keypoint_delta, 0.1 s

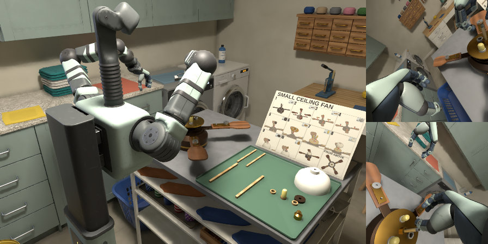R 1 450 1276, 0 100 -1, -34 1 94, 27, tips 13 20 105, 20 60 105, 5 60 105, -8 34 55. L -201 429 1367, 1 100 0, -59 0 -81, 48, tips 13 -9 104, 17 -70 106, 4 -70 105, -10 -71 103. Base. Camera 712, -1 42 91, 100 1 0

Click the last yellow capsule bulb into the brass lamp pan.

R526500453502499496498500504t500499500i500500500m500500500r500501500 L503501501496500496501500503t500500500i501500499m500499501r500500500 B500500500
